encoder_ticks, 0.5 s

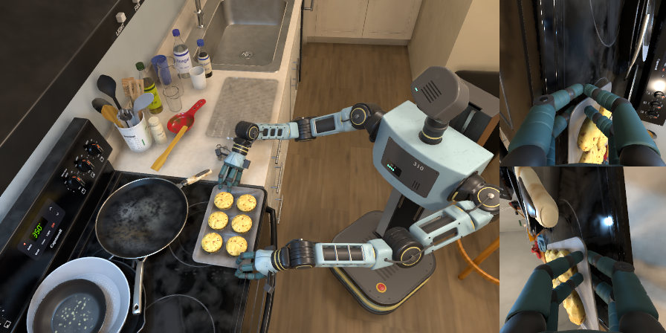R joints 29 45 3 94 -111 72 -23, 619 -362 952, 74 39 -55, -48 -26 -84, 0, tips 19 -6 130, 19 8 131, -19 9 131, -19 -6 130. L joints 71 -9 -32 40 -139 52 -14, 742 -73 951, 63 -53 -56, 43 -36 83, 0, tips 19 7 131, 19 -7 131, -19 -13 131, -19 10 131. Torso joints 586. Camera 903 354 2001, -30 -55 -78, -82 56 -8
2381,2563,2078,3120,784,2862,1786,0,19,-6,130,19,8,131,-19,9,131,-19,-6,130,2860,1942,1685,2502,463,2640,1889,0,19,7,131,19,-7,131,-19,-13,131,-19,10,131,586

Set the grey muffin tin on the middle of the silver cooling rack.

2389,2571,2088,3142,784,2858,1787,0,19,20,112,19,-32,98,-19,-31,99,-19,32,100,2863,1979,1632,2574,481,2635,1933,0,19,7,130,19,-4,129,-19,-8,129,-19,3,129,585
